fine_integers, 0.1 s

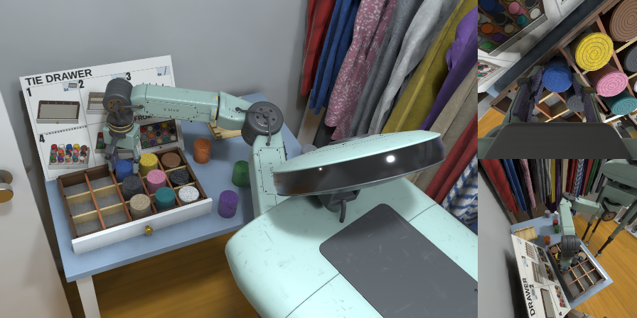R 756 84 75, 0 0 -100, -78 -63 0, 52. Base. Camera -74 469 1056, 49 -50 -72, -61 -78 12
75554,8398,7547,28353,-13489,-19,5236,0,0,0

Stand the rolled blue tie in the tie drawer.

75554,8398,7547,28351,-13497,-24,6754,18,2,0
